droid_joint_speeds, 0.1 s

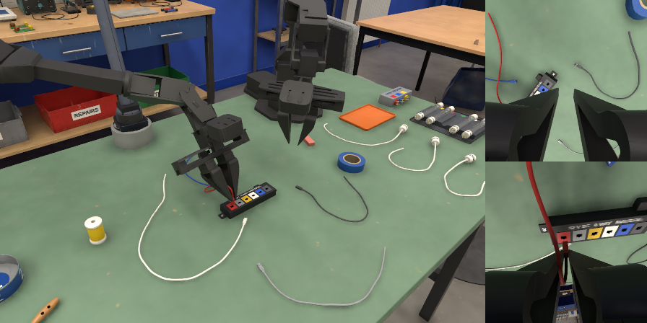R joints 68 47 58 -35 58 78, 378 69 847, 57 14 -81, -11 99 9, 5. L joints 38 12 93 2 74 -11, 381 208 928, -1 -4 -100, 75 66 -4, 16. Camera 816 -196 1268, -69 46 -56, 54 84 1

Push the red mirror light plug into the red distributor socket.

[0.01, -0.03, 0.05, 0.01, -0.03, 0.00, 0.99, 0.00, 0.00, 0.00, 0.00, 0.00, 0.00, 0.76]
